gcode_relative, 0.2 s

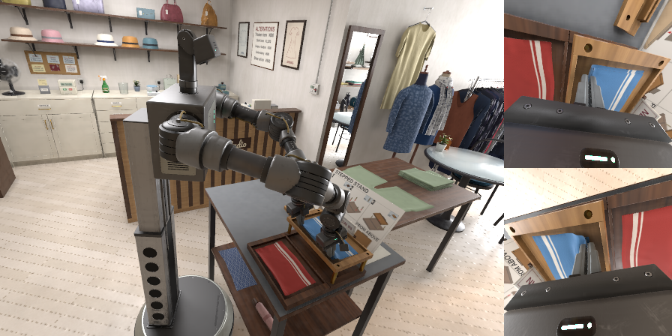R 631 -216 136, 23 12 -97, -88 -41 -25, 2. L 546 -38 138, 24 11 -97, 88 41 26, 2. Base. Camera 242 -942 854, 6 89 -45, 100 -2 8

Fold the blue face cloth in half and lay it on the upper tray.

T1 G91 G1 X0.1 Y0.1 Z-0.6 A0.0 B0.0 C0.0 S20.3
T2 G91 G1 X-0.1 Y-0.1 Z-0.1 A0.0 B0.0 C0.0 S20.4
